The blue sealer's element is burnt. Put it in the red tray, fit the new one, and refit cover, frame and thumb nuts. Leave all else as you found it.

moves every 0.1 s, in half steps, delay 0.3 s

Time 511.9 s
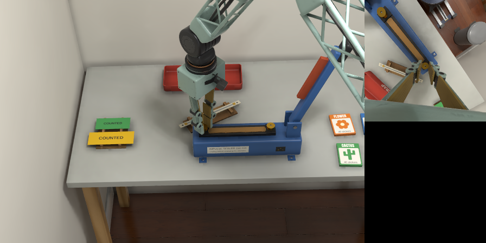C545 R500839582500600499433500426024e551662529

R496500502502420501500
R496500502502420501500
R496500502500422500500
R496500502500422500500
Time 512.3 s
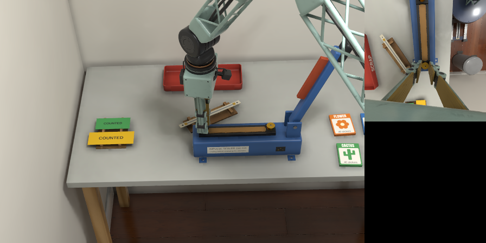C545 R500839582501600500488500401024e551662529

R497500500502420501500
R497500500502420501500
R497500500499420502500
R497500500499420502500
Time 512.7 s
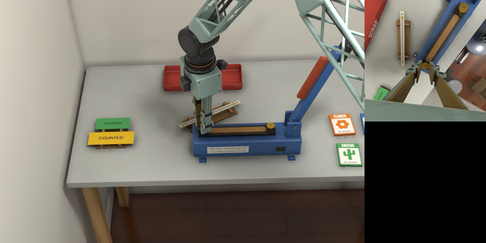C545 R500839582501600500547499412024e550663529

R497500500502422501500
R497500500503422500500
R497500500500420500500
R497500500497420500500
